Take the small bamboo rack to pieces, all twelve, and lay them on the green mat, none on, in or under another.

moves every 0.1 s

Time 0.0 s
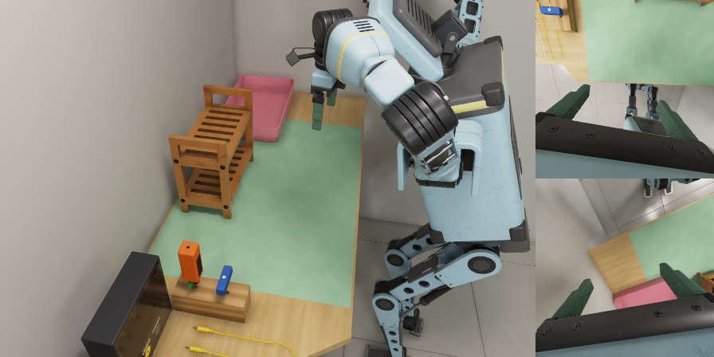C540 R600647644500600500462500408110e674607629 L538639476499600500538500592110e567598405

hold
R501496500 L501497500
R501488500500500501500e502495503 L501489499500500501500e502491499
R502479499e503488505 L502479499e504481498
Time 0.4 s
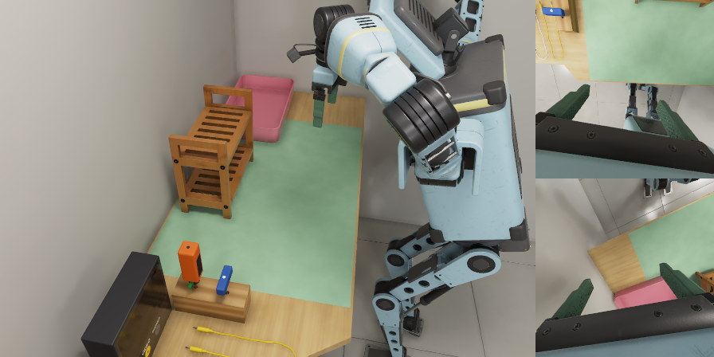C540 R600645644500600500462500408110e675606630 L538637476499600500538501592110e568596405

R502473499501500501500e503480502 L502472500501500501500e506474499
R501473499e502477500 L502472500e506474500
R501475500e502476499 L501475499e507474500
R500477500500500501500e502475498 L500478499500500501500e507474501
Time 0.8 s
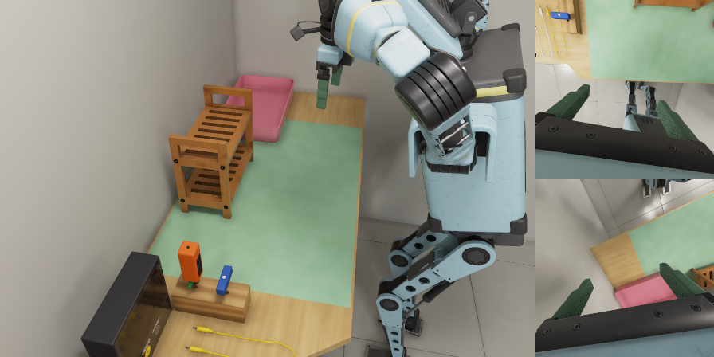C540 R601631644498600501462500408110e676597630 L539623475497600501538500592110e571585405

R500481500e501475498 L500481500e507475501
R499484500500500499500e499476498 L499484501500500499500e506475503
R497492501e496477498 L497491501499500498500e504477505
R495501502499500498500e495488500 L495500502499500498500e499488505
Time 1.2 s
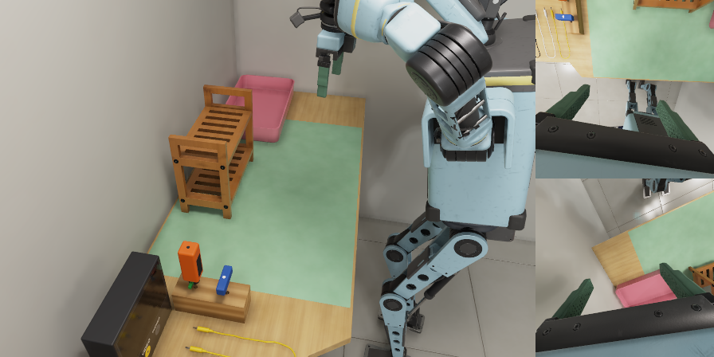C540 R601626644499600501462500408110e676586629 L538617476498600500538501592110e573574406

L496505501
R499504501
hold
hold
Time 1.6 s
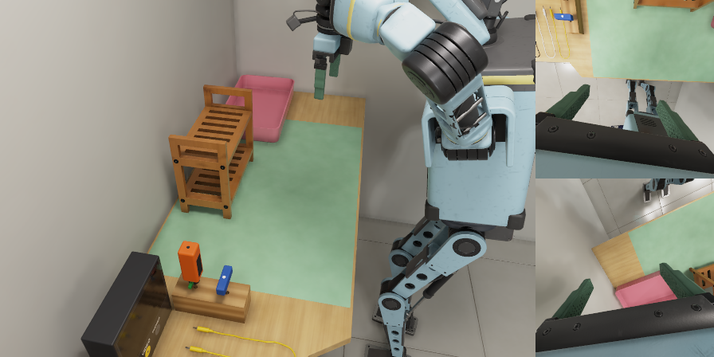C540 R600627644500600500462500408110e674586629 L538618476499600500538501592110e572574407

hold
B502504502
B507512505
B512520509
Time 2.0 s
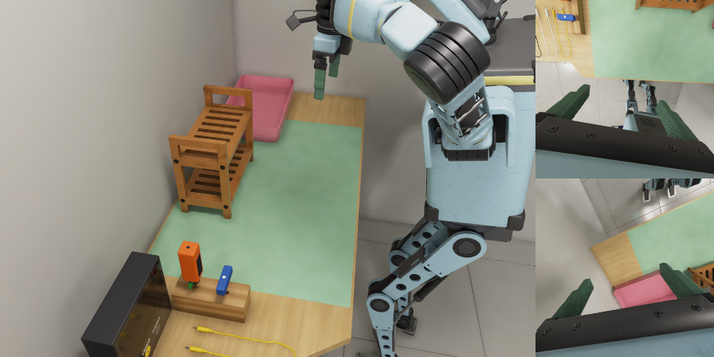C540 R597627642500600500463500407110e672586628 L536618473499600499537501593110e571574405

B515526512
B517530514
B518532515
B518531515
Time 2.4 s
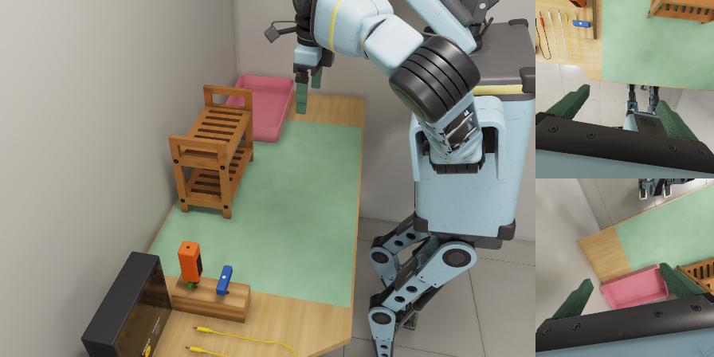C540 R578627630500600500467500406110e655586620 L525618459499600500533501594110e564574393

L501499501 B516527513
B513522510
R501500501 B509515507
hold
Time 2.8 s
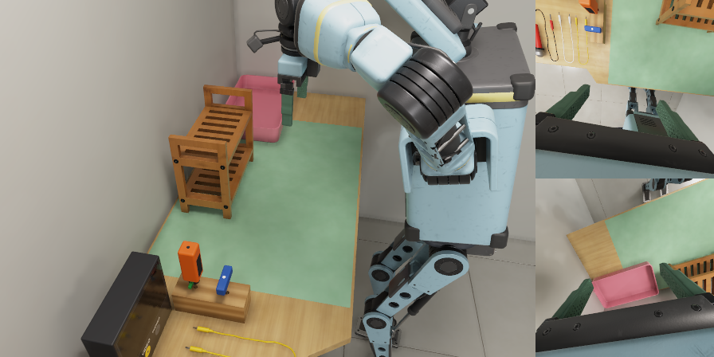C540 R566627622500600500469500405110e642586613 L517619449499600500531500595110e558574384

hold
hold
hold
hold
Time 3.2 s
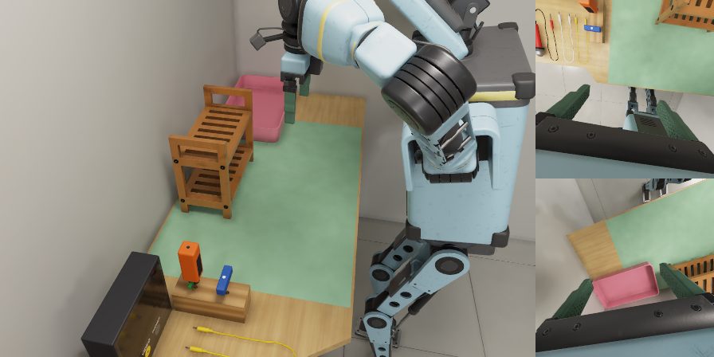C540 R567627623500600500469500405110e642586613 L519618450499600500531501595110e559574384

hold
hold
hold
hold
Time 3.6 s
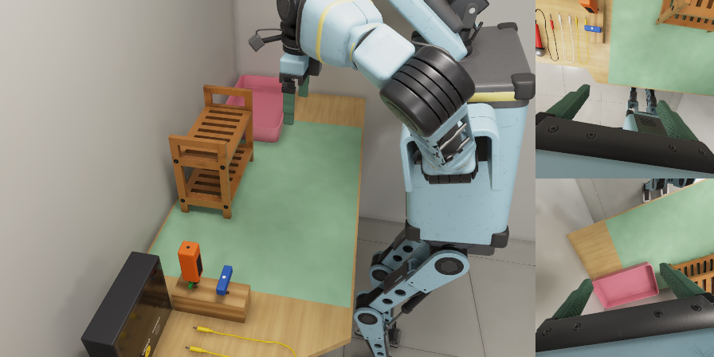C540 R567627622500600500469500405110e642586613 L518618450499600500531501595110e559574384

hold
L499500497500499500500
L498499494500498500500
R500500500 L498498492501498501500
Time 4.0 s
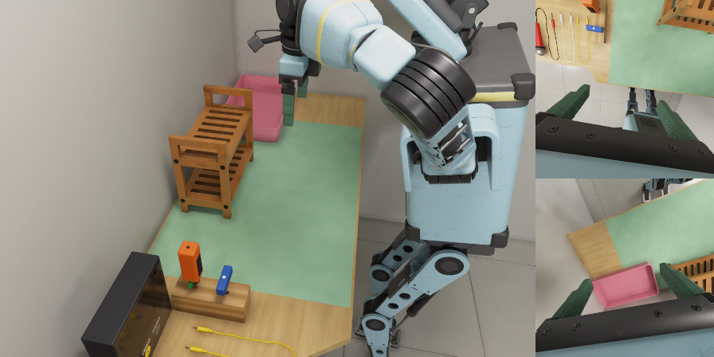C540 R567627622500600500469500405110e642586613 L518618448499600500529500596110e559574383

L498497489501497501500e507501492
L497497485501495501500e509501491
L496497483502494501500e510503489
L496497480502494501500e510505486
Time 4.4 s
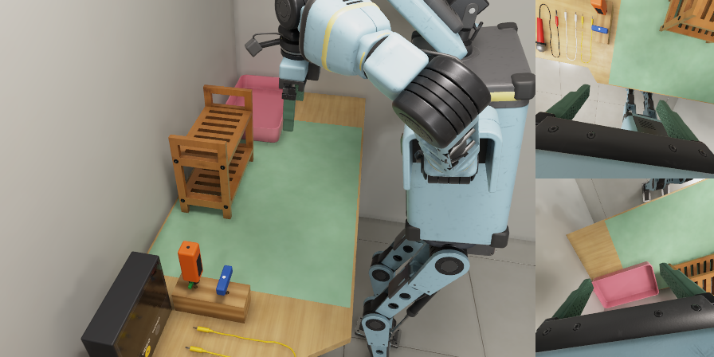C540 R567627622500600500469500405110e642586613 L516617442497600502522498598110e562575379

L497497477503494501500e512506485
L497497475503493501500e514507483
L497499473503492500500e512510483
L497498471504492500500e514511481
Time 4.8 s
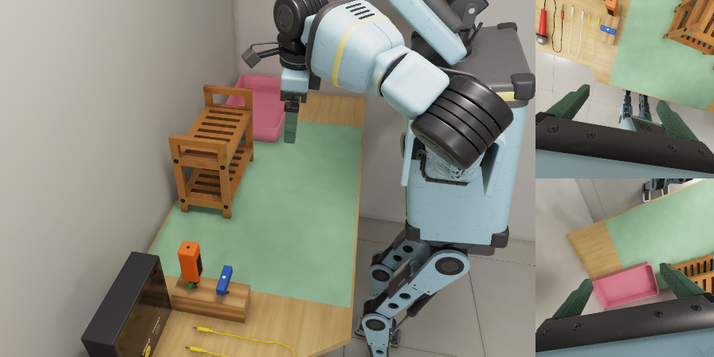C540 R567627622500600500469500405110e642586613 L515615430496600507511494599110e568579372

L498501470505492500500e515513480
L499503469505491500500e515515479
L500505469505491499500e514518479
L501507470506492499500e513520480
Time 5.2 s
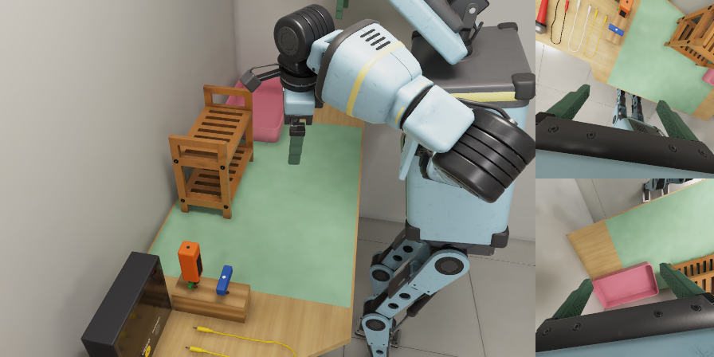C540 R567627622500600500469500405110e642586613 L515617416495599515498485599110e574585363

L501510471507493498500e512523480
L501512473507493498500e510525481
L501515475507494497500e508527482
L501518478508495496500e506529483
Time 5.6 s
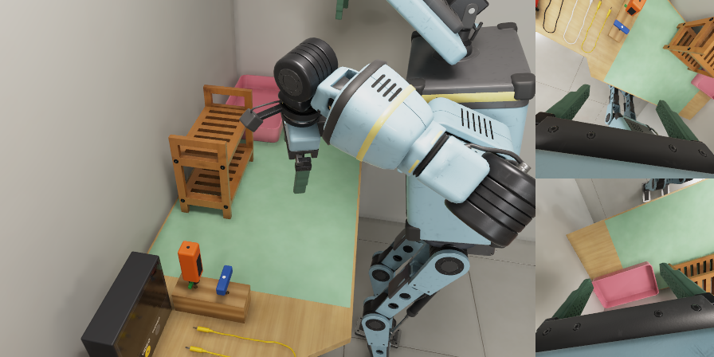C540 R567627622500600500469500405110e642586613 L515623405497597526487474596110e578597354

L501519482508496497500e504529485
L500519487507498497500
L500520491507499497500
L499521494507500496500e496530492
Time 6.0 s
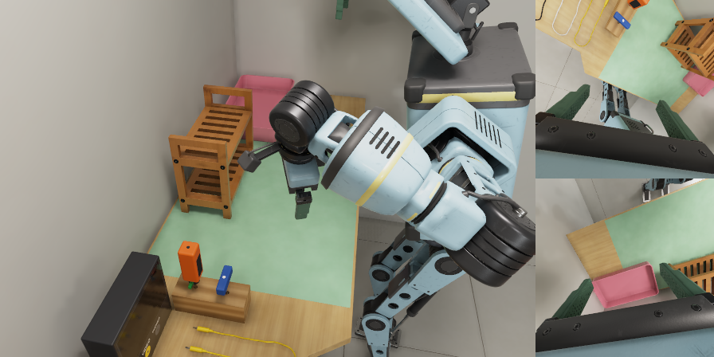C540 R567627622500600500469500405110e642586613 L516631399500593537483463591110e579610348

L498520498507501497500e493529494
L497519502507503497500e490529496
L496518507506504497500e487527498
L495520511505505497500e483525501
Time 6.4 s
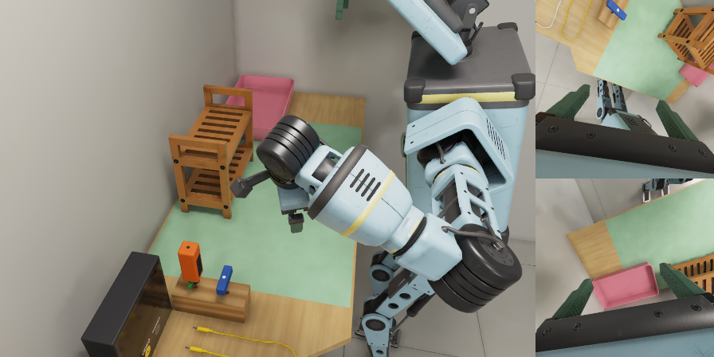C540 R567627622500600500469500405110e642586613 L514640400506588546485455588110e575622346

L494516514504506498500e481523503
L495515517503507497500e478520505
L495512520502508498500
L494511522501509499500
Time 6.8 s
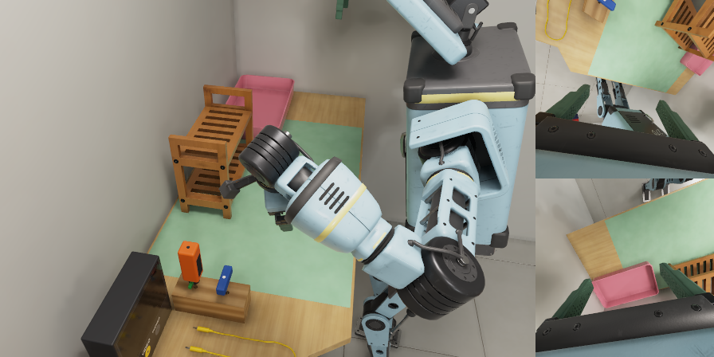C540 R567627622500600500469500405110e642586613 L512646407513586549491452587110e567631348

L493510523500509499500e474511510
L492507523500508499500e477504511
L490505525499508501500e474500514
L488504524497507501500e474498515
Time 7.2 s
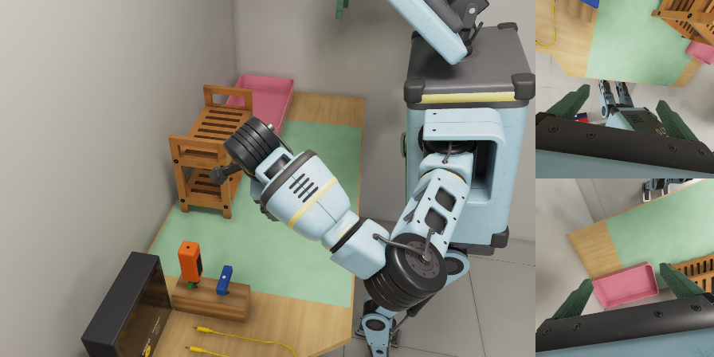C540 R567627622500600500469500405110e642586613 L508650418521586546503452588110e556634353

L486504521496506501500e475495516
L486502520496505502500e478492515
L486501519495505503500e481489515
L487500517494504504500e482487515
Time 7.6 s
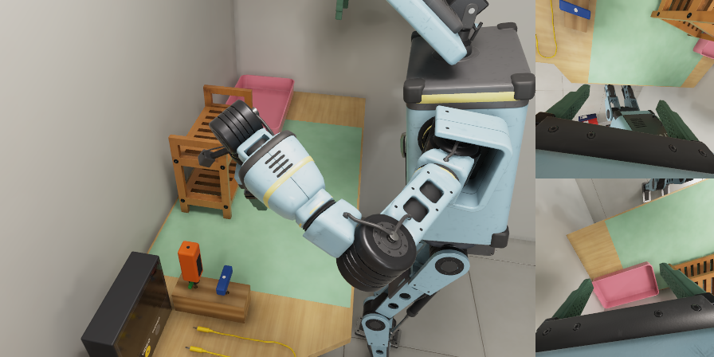C540 R567627622500600500469500405110e642586613 L502651425522589540510458590110e546631360

L487497515494504504500e485484514
L488498513493503504500e486485514
L488494511493502505500e489480514
L489495509492502505500e491480513
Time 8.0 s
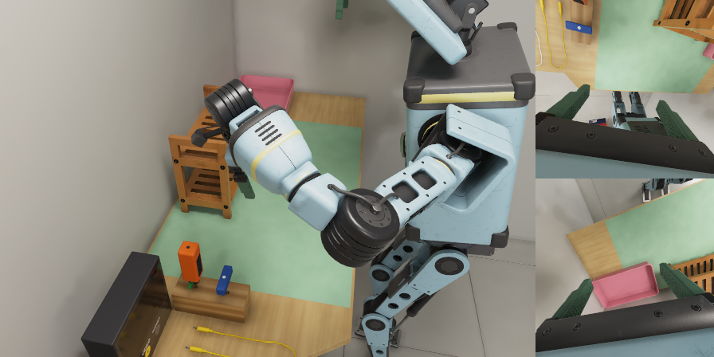C540 R567627622500600500469500405110e642586613 L497649431518594529517468593110e540623366

L490494507492502505500e492480513
L490495505492501504500e493483512
L490492503493500505500e496480511
L491493501493500505500e497482510
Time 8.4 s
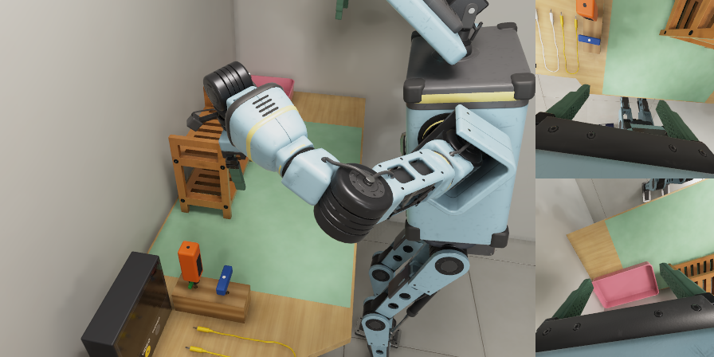C540 R567627622500600500469500405110e642586613 L492646434511598517520481596110e537615372

L491491500493500505500e499481509
L492493499493500504500e499483509
L493492499494500504500e501484507
L494491498495499504500e502486505
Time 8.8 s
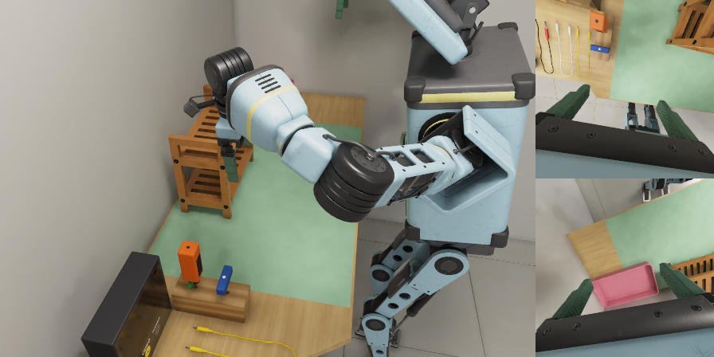C540 R567627622500600500469500405110e642585613 L488643433505600507521492597110e536607375

L494494497495499503500e501489505
L495494498496499503500e501490505
L496493498497500503500e502491503
L497496498498500502500e501493503
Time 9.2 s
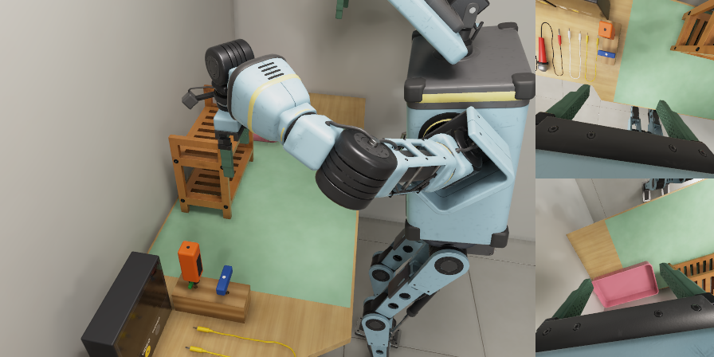C540 R567627622500600500469500405110e643585613 L487640432501600502521498598110e537603377

L498499498498499501500e500496502
hold
L500499500
hold
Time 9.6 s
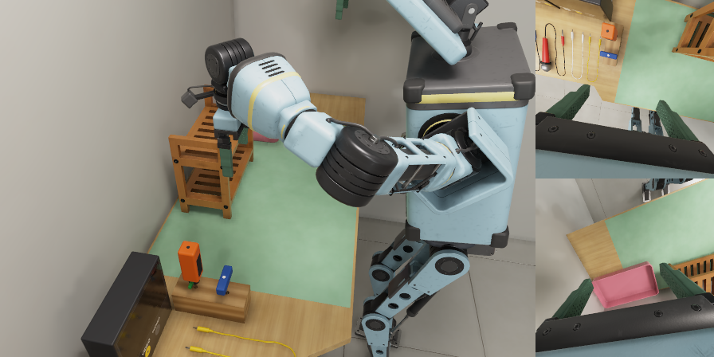C540 R567627622500600500469500405110e642586613 L486640432500600500520500598110e537602378

hold
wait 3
R498501500500499501500
R496502501501499502500
R494503501501498503500
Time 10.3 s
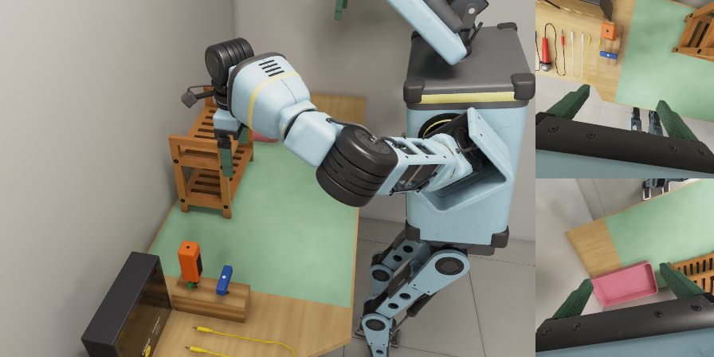C540 R566627623498600501470500405110e642586614 L486639432500600500520500598110e537602378

R493503501502498503500e500498499
R491503502502497504500e501497498
R490503502503496505500e501498499
R488505502503496506500e501500500
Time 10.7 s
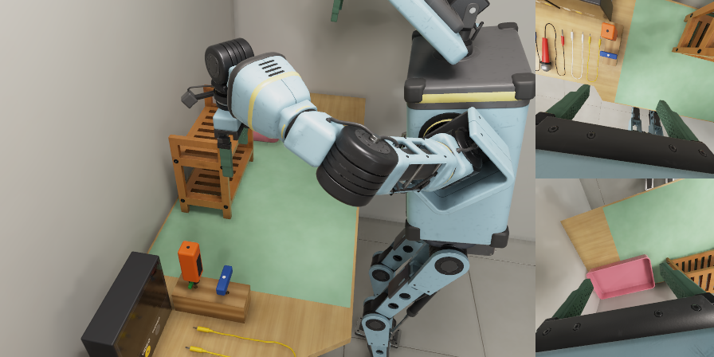C540 R562629623491600504475502403110e642585613 L486639432500600500520500598110e537602378

R486505502503495507500e501500499
R485505502504495508500e501500499
R484505502504494508500e501500500
R482503501505493509500e502499500 L500499500500500501500
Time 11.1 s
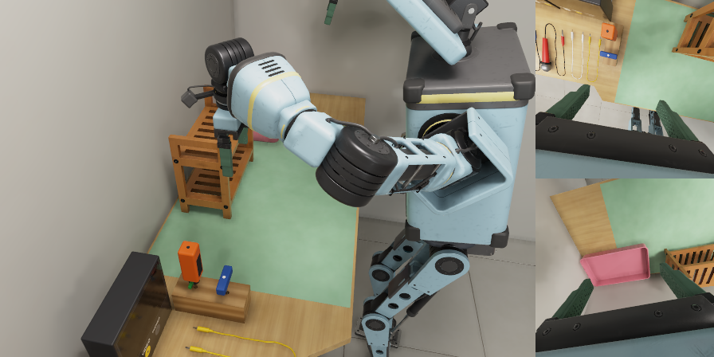C540 R555631624480598508483505402110e643585613 L486639432500600500520500598110e537602378

R481505501505492510500e501500500
R480504502505492510500e501500500
R478503501506491511500e502500500
R477501500507490512500e503499499
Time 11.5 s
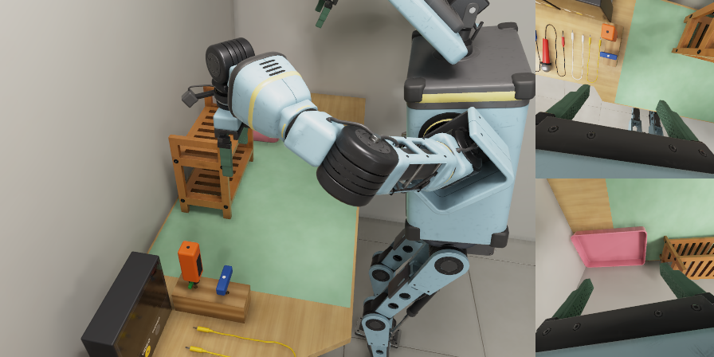C540 R546632624463592513495512401110e643585613 L486639432500600500520500598110e537601378

R478502498507490512500e502500499
R478499498507489513500e503501500
R477497496507488514500e504501500
R478496495508488515500e504500500 L500499500
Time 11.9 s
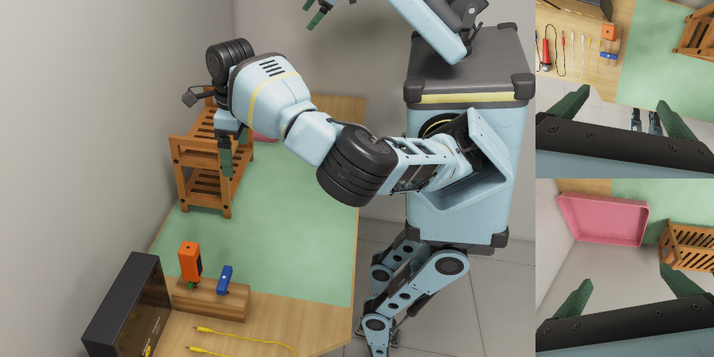C540 R536632623444581514508522403110e644585613 L486640432500600500520500598110e537602378

R478495493509487515500e504501500
R479492492509487516500e505501500
R481492490509487516500e505502501
R483487489509486518500e507503501
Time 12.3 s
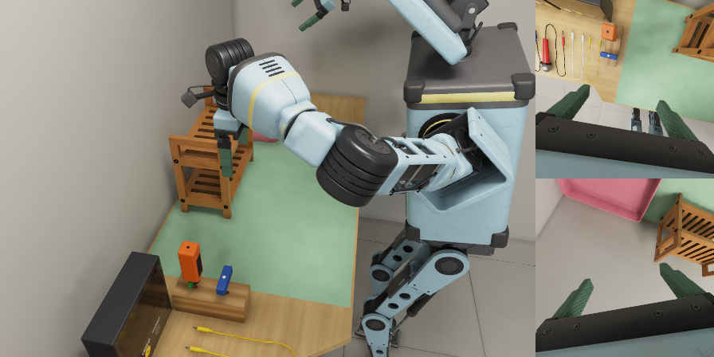C540 R527628619424564511520539410110e646585613 L486639432500600500520500598110e537602378

R485485488509486518500e507504502
R488483487509486519500e508507503
R492477487509486522500e512508503
R497475488508487523500e514513506
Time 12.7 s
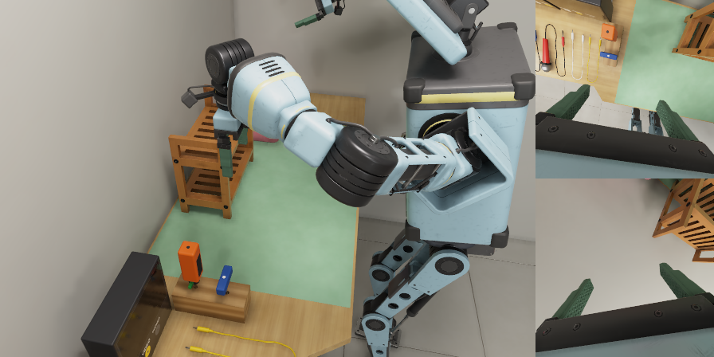C540 R523622614409541501523555420110e650588614 L486640432500600500520500598110e537602378

R503469490507487526500e518520509
R510467494505487528500e521527511
R515470496503488526500e520534512
R517472498501489524500e518539513
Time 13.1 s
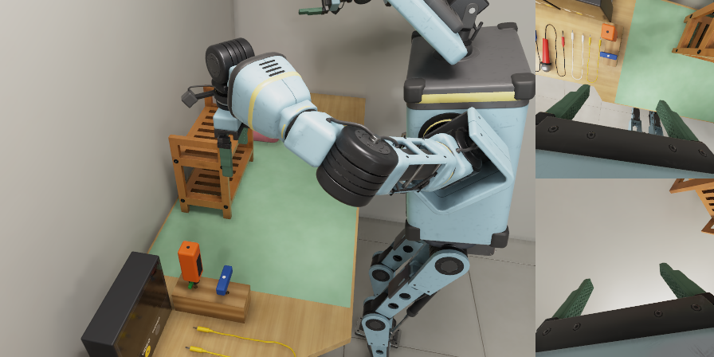C540 R527607611401500483512569429110e658598618 L486640432500600500520500598110e537602378

R517479496500489521500e512542514
R516483493500488520500e506545514
R513490488500487517500e500544513
R509497482501485515500e493543512
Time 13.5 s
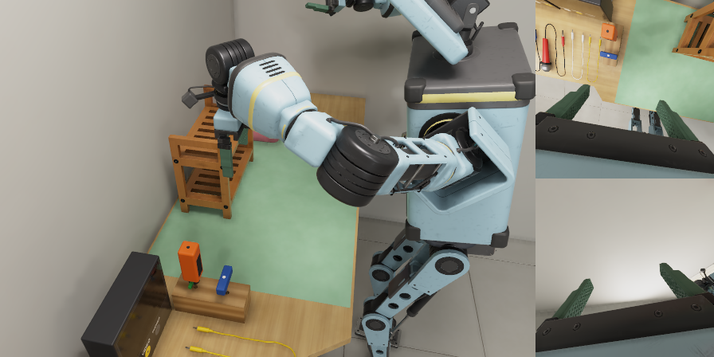C540 R533601608408476468506571429110e661617624 L486640432500600500520500598110e537602378

R507496475502484514500e487542511
R505502469504482511500e482539510
R505503462506481510500e475535508
R501511457507480508500e470533507 Le498503501
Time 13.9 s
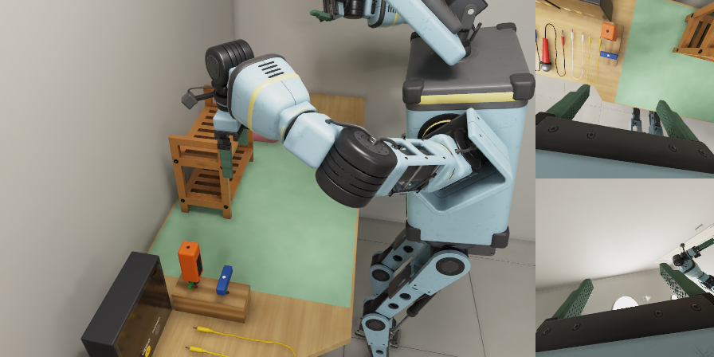C540 R536603592428463441512576437110e653634628 L486641432501600500520500598110e537602378

R502507451509480508500e468526505
R502508446512479507500e464519503
R499521446514479504500e459519502
R501515445516479504500e458511500
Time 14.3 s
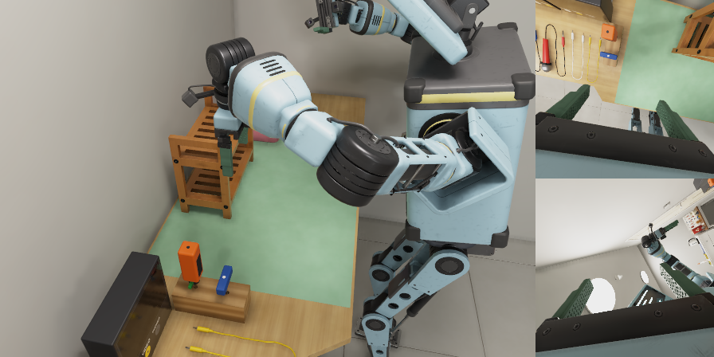C540 R537607569454470416521588457110e637643629 L486639432500600500520500598110e537602378

R501521445518480502500
R502522446520482502500
R501525448522483502500
R501527452524484502500
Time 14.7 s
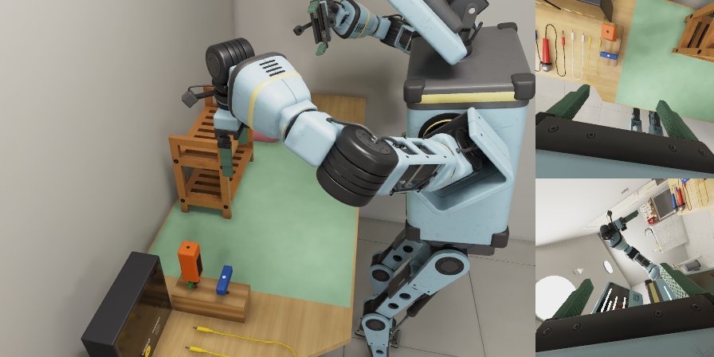C540 R537618546480497402526596492110e619645627 L486639432500600500520500598110e537602378

R500529457525487501500
R498529462526489501500
R497529467527491501500
R496529473528493502500
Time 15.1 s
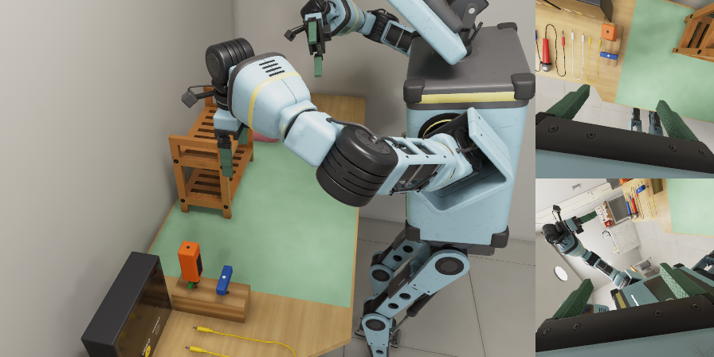C540 R537630530495536407522592534110e602638622 L486640432500600500520500598110e537602378

R494528479528495503500
R491525484528496503500
R489523489527498504500
R488520493526500505500
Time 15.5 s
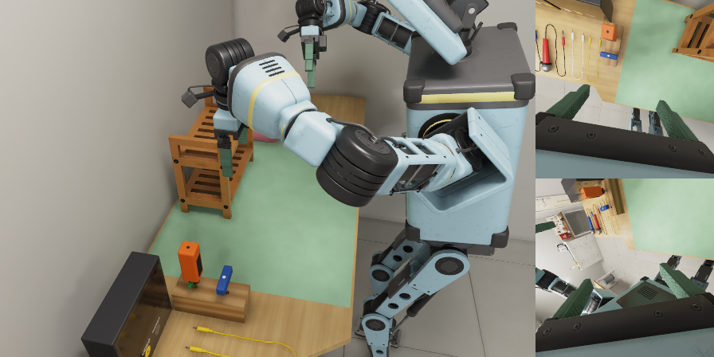C540 R533641524497570428515571569110e589627615 L486640432500600500520500598110e537602378

R487516497525502506500
R486512500525503507500
R485509503523503507500
R484506504521504508500
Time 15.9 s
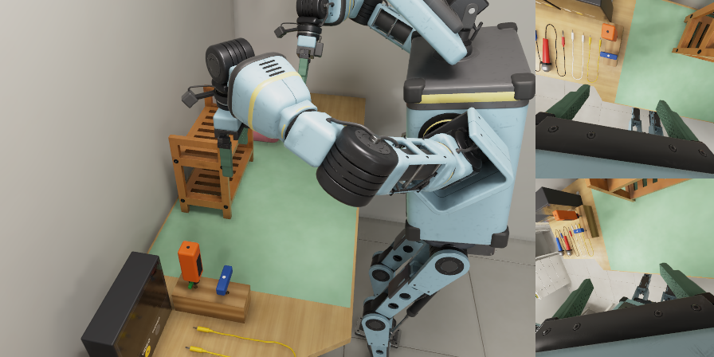C540 R526646524486589457512544589110e582616607 L486640432500600500520500598110e537602378

R484503506520504508500
R485499506519504508500
R486497506517505508500
R487496507515505508500
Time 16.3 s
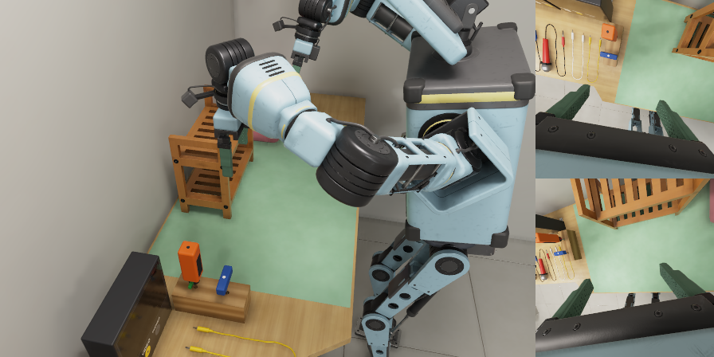C540 R520646527473595484514520597110e578606600 L486640432500600500520500598110e537602378

R488495507513504507500
R489494506511504507500
R491493505510503507500
R493494504509503506500
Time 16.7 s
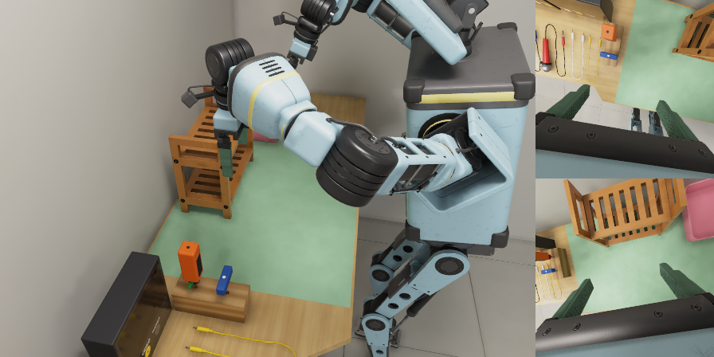C540 R515643529462593501518506598110e577601595 L486640432500600500520500598110e537602378

R494495503507502504500
R495496502505502503500
R497496502503501503500
R499498501
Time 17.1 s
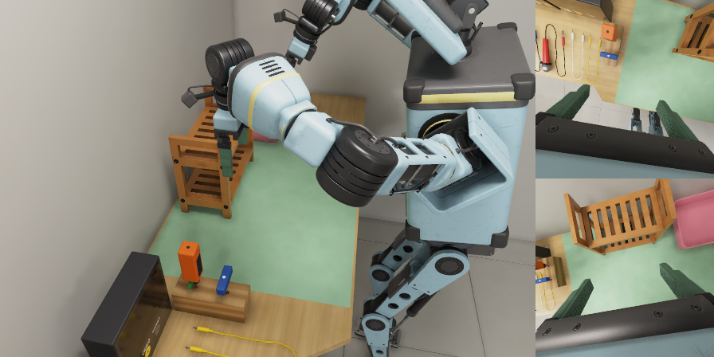C540 R514641530459591508520501598110e576598592 L486640432500600500520500598110e537602378

hold
hold
R499501500 L499501500
R493504501 L496505498
R484509502501500500500 L491512496
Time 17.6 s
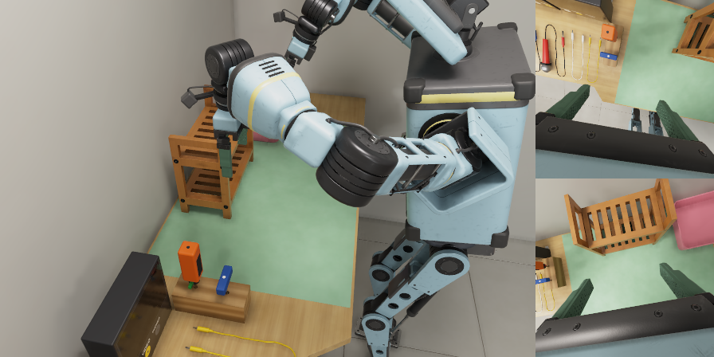C540 R512642531458591508520500598110e576598592 L485640432500600500520500598110e537602378

R471517504 L482522492
R461523506 L475530489500500500463
R455527507 L471536487
R454527508 L470537487
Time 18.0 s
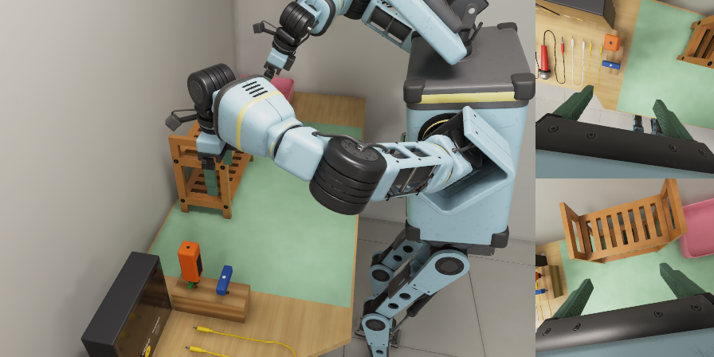C540 R500650532459591509520500598110e569605587 L478650428500600500520500598099e534607379

R454526508 L469537487e490511508
R454527508 L469537486500501500500
R455528507 L470537487
R460528506 L471539488
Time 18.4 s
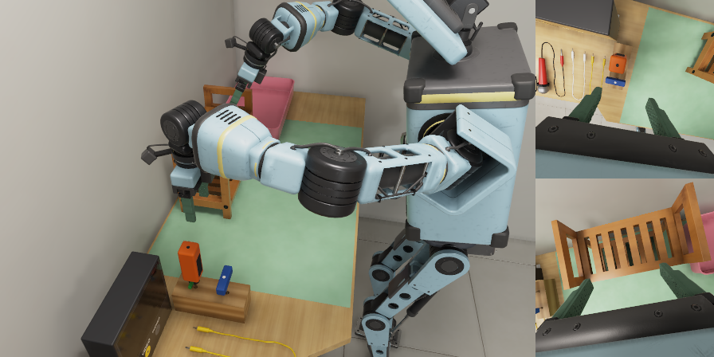C540 R480661536459591509520500598110e561614579 L464667422500600500520500598073e529613383

R475524503 L477540491
R490519502 L486539493
R499510501 L494531497501500501500
L499520500
